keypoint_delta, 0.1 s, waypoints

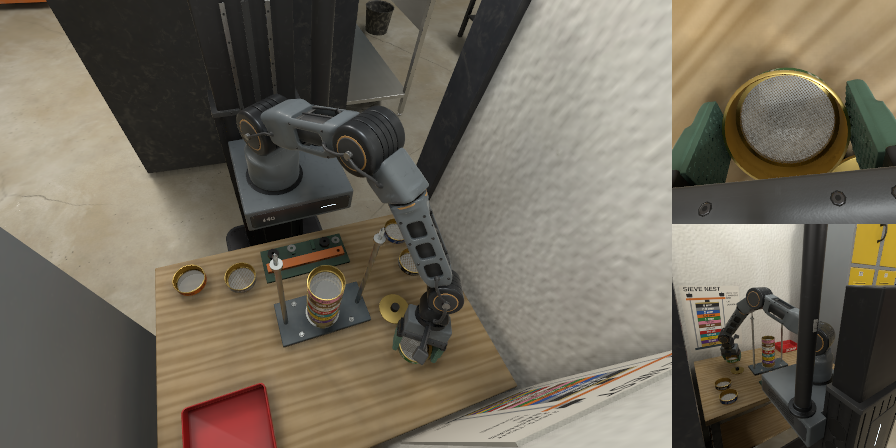R 247 762 185, -11 92 -37, -96 0 29, 81. Base. Camera 807, 6 82 57, 100 -8 0

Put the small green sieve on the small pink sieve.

R499463499493502506511502498 B500500500
